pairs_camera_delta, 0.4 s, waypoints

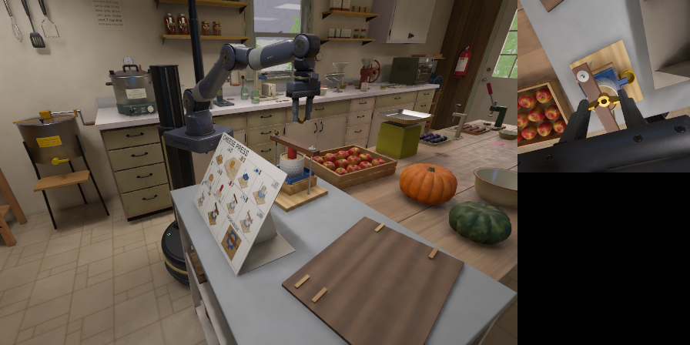R 152 -196 871, 1 90 44, -89 21 -41, 42. Base. Camera 541, -1 -90 -43

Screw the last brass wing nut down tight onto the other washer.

position x=+1 y=+0 z=+1 grip=-5 | base forward=+26 left=+43 turn_left=-1.5
